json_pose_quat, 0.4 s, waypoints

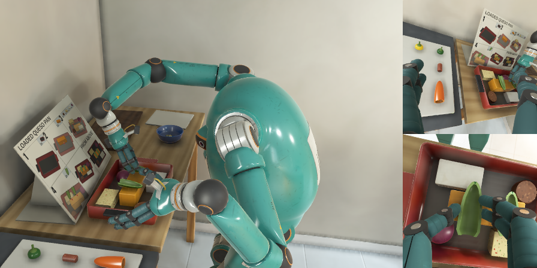R 388 90 95, -46 -1 -89, -23 97 11, 26, tips 0 -21 145, 12 21 146, -12 22 147. L 271 476 254, 86 -35 -37, -19 -89 41, 126, tips 0 75 145, 12 -74 147, -12 -74 147. Base. Camera 2 1232 824, 12 -89 -45, -99 -16 3
{"right": {"position": [0.388, 0.090, 0.095], "rotation": [0.237, 0.128, -0.963, -0.027], "gripper": 0.026, "thumb": [0.000, -0.021, 0.145], "index": [0.012, 0.021, 0.146], "middle": [-0.012, 0.022, 0.147]}, "left": {"position": [0.271, 0.476, 0.254], "rotation": [0.232, 0.827, 0.030, 0.511], "gripper": 0.126, "thumb": [0.000, 0.075, 0.145], "index": [0.012, -0.074, 0.147], "middle": [-0.012, -0.074, 0.147]}, "base": [0.000, 0.000, 0.000]}

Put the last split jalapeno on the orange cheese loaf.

{"right": {"position": [0.388, 0.090, 0.077], "gripper": 0.011, "thumb": [0.000, -0.016, 0.143], "index": [0.012, 0.017, 0.145], "middle": [-0.012, 0.016, 0.146]}}
